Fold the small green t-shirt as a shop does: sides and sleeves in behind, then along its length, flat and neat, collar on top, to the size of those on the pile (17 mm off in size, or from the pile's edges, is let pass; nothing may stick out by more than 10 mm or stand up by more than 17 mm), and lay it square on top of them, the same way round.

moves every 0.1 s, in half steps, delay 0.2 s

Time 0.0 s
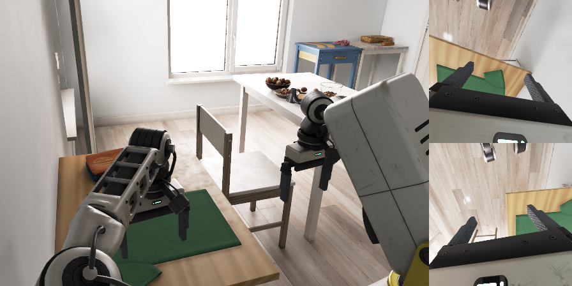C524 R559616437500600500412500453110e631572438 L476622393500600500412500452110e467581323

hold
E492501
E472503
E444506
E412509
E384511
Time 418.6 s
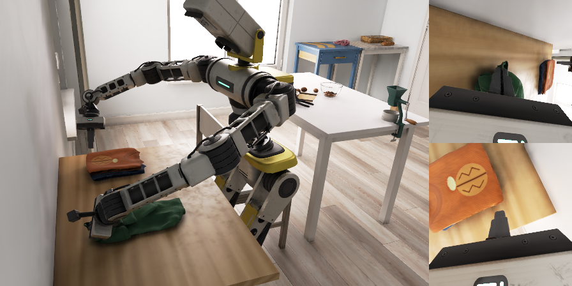C524 R375668599507585447401499484000e436595643 L417669469450570552497439579003e508598451

R506514487
R504506491
R503502495
R503500495
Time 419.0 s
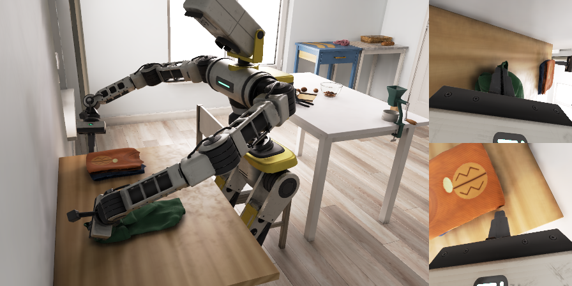C524 R376671596507585447401499484000e436596642 L417669469450570552497439579003e508598451

R503500492
R504500491
R504500491
R504500491
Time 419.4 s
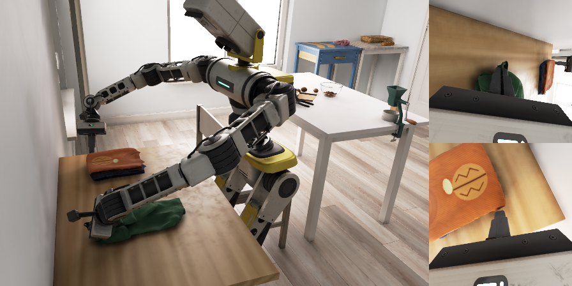C524 R377671594507585447401499484000e436596643 L417669469450570552497439579003e508598451

R505500489
R505500489
R503500492
R502500494
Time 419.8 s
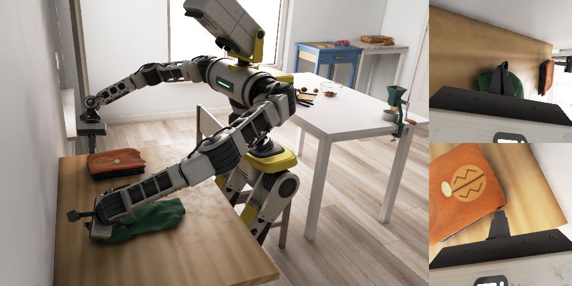C524 R378671592507585447401499484000e436596643 L417669469450570552497439579003e508598451

R502500497
hold
R500500500
hold
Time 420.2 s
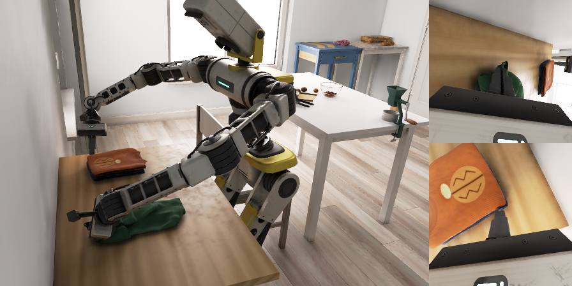C524 R378671591507585447401499484000e436595643 L417669469450570552497439579003e508598451

hold
R497488508
R495476516
R496470517
R501468510500500500510
R507462500502504497506
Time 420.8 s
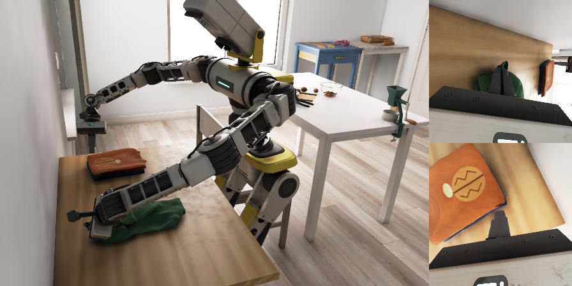C524 R378668593507585447401499484000e437594645 L417669469450570552497439579003e508598451

R515456488504508493508
R526450474504510491500
R537448465504512491504
R546452456504512491500
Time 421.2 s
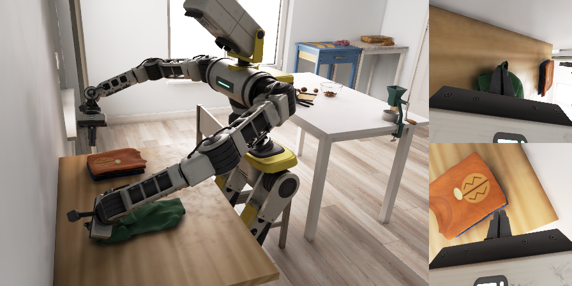C524 R380659592508585449401502488006e439589649 L417669469450570552497439579003e508598451

R548458448505512489504
R548472445507512490500
R547484447507514490503
R549488444508516491500e494486494
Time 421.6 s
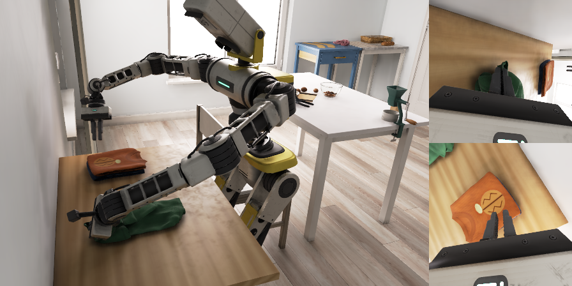C524 R390649582509587451400510498012e441585652 L417669469450570552497439579003e508598451

R551490440509518489503
R550492435509518489500
R552494431509518489503
R554492428511518490500
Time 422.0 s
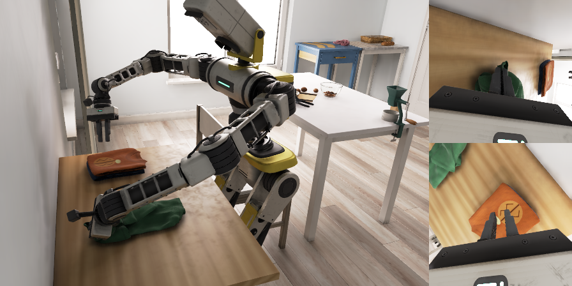C524 R401646569510589455402516511018e438583649 L417669469450570552497439579003e508598451

R555494426511518490504
R555496426509518489500e472490448
R555496426508518491503e472486444
R555496426510518492500
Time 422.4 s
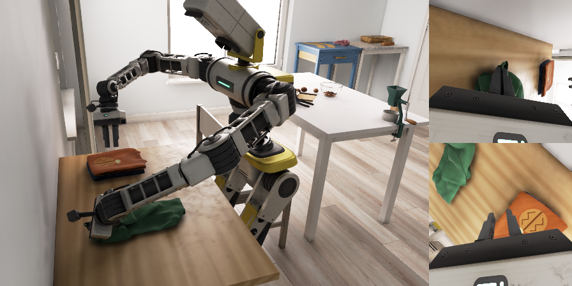C524 R413645553511592461406522526025e432581639 L417669469450570552497439579003e508598451

R553496427511518490500
R552498431508520491500
R550500435509520494503
R549504436510520495500
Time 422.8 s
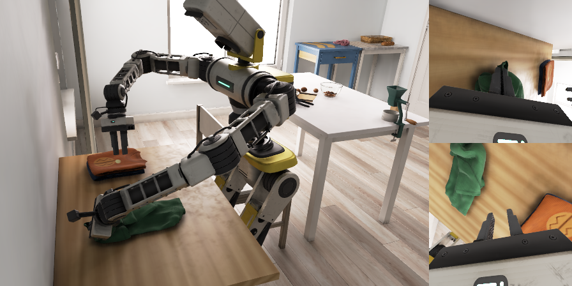C524 R425644537512594467412526540028e427580624 L417669469450570552497439579003e508598451

R546506437510520495500
R544510440509520497500e497490421
R543512442509520497500 Le500494500
R541514445509518497500
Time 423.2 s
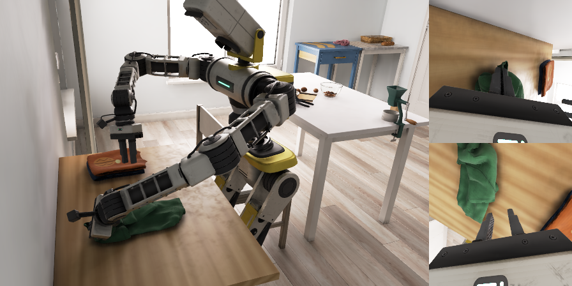C524 R436645523511595472420525555031e425578606 L417669469450570552497439579003e508598451

R538516449509518497503
R536520452508518498500 L502502501
R535518454508516498500
R532516459508514498500
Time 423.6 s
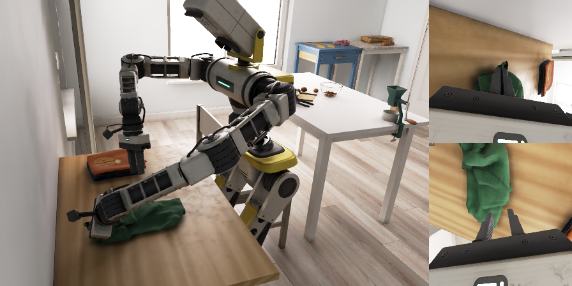C524 R445649511510597478429522567034e427579590 L417669469450570552497439579003e508597451

R528516461506512499500
R526516464506512499500
R521514471506510499500
R513508484503506499500
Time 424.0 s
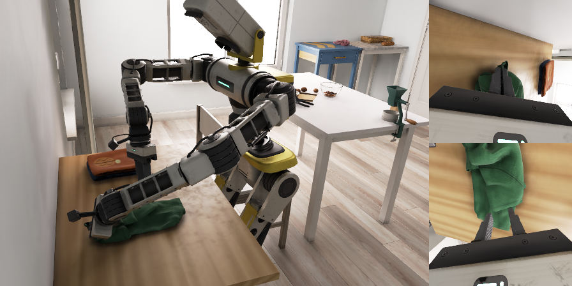C524 R451653502509598483437519575034e431581578 L417669469450570552497439579003e508597451

R503502495
hold
hold
hold
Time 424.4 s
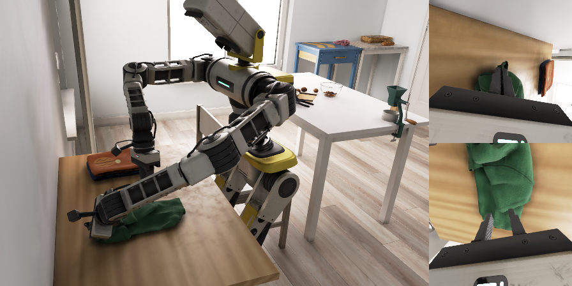C524 R454654499509598484440518578034e432581575 L417669469450570552497439579003e508597451

hold
R505510496505498503503
R510522492509498504504
R514530490513498506500
R513534492513496509500
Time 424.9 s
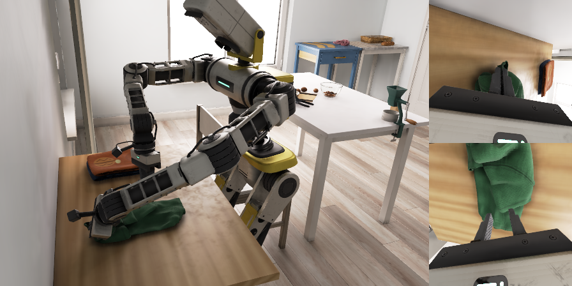C524 R455656498507599488439514578038e434582571 L417669469450570552497439579003e508597451

R510538495515496510500
R507540497513498509500
R504538498
R501536498502500501500
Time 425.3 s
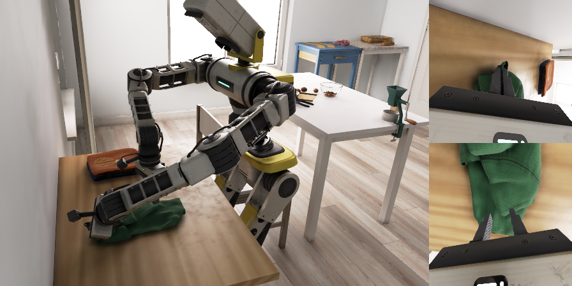C524 R457665496501600499437501578038e439586563 L417669469450570552497439579003e508597451

R498530499
R500524500500500500495
R498514503
R493504507500500500493
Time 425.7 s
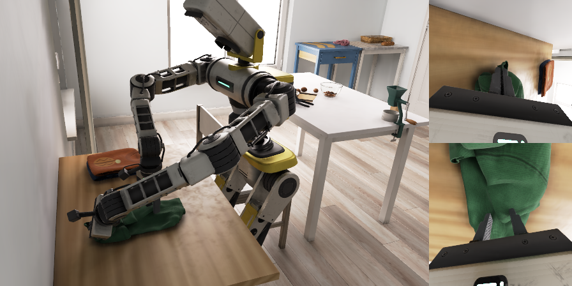C524 R457671496500600500437500578033e441590561 L417669469450570552497439579003e508597451

R493500510
R496500507500500500492
R494500506
R494500506500500500494
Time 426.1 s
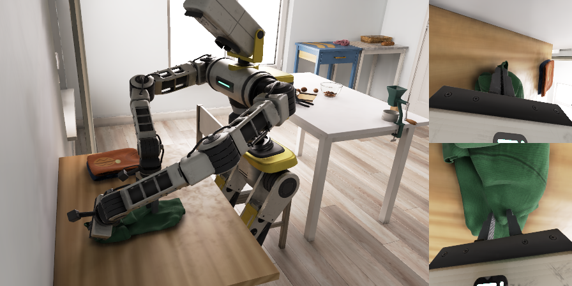C524 R456672498500600500437500578018e440590563 L417669469450570552497439579003e508597451

R496500507
R497500505500500500496
R495500504
R495500504
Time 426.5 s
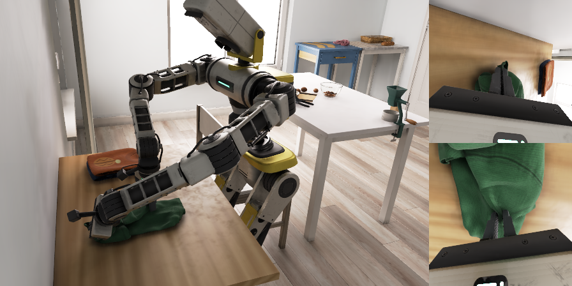C524 R455672499500600500437500578007e439590564 L417669469450570552497439579003e508597451

hold
R499500502
R499500502500500500495
hold
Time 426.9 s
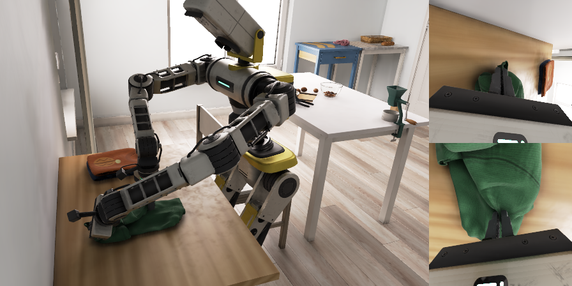C524 R454672500501600500437500578007e438589564 L417669469450570552497439579003e508597451

hold
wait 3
R496484502498496499500
R492466505497494498500
R487458508495494497500
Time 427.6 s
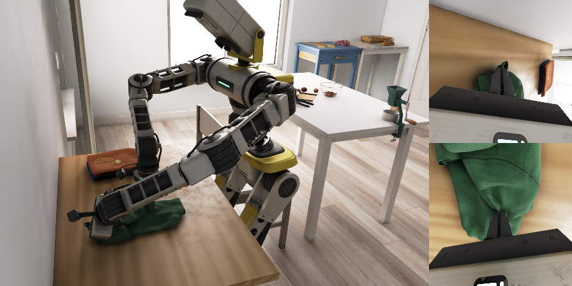C524 R454672500501600500437501577003e438589565 L417669469450570552497439579003e508597451

R485458512495492497500
R480456513494488498500
R473454516492486497500
R465452520492484497500
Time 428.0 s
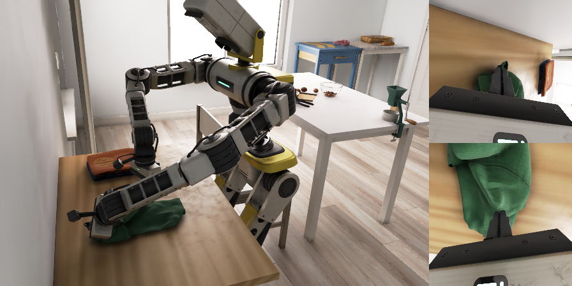C524 R451662502502600496432505573003e434583571 L417669469450570552497439579003e508597451

R458450525492482497500
R450452529491482496500
R447458534491482496500
R445472536491480496500
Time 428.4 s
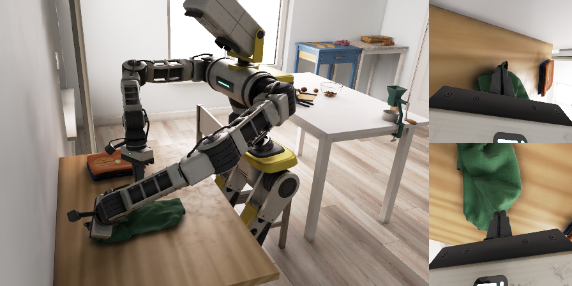C524 R443652507505599490423510564003e429578583 L417669469450570552497439579003e508597451

R445486536492478497500
R446498539491480499500
R447506542493480500500
R447510544492480502500
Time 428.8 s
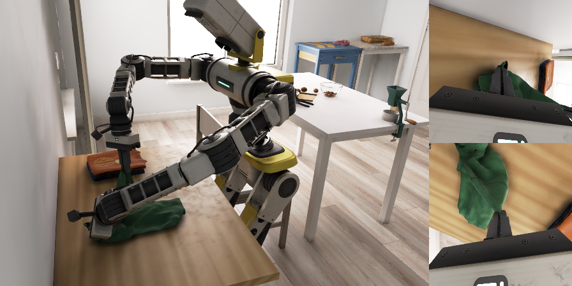C524 R430646515509598484415516550003e426578596 L417669469450570552497439579003e508597451

R447512544493480503500
R452514545494482501500
R454516544494482501500
R458520542494484501500
